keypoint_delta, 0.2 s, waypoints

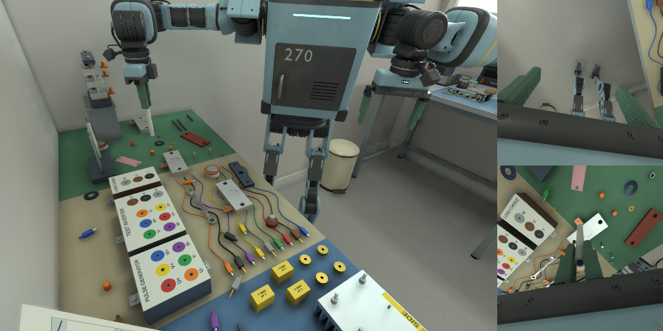R -298 297 748, 1 100 0, -2 0 100, 12. L 360 261 601, 0 100 0, -99 0 15, 110. Base. Camera 529, 2 56 83, 100 -4 0

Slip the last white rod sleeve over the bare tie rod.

R380450450500500512500500488 L500500500 B500500500
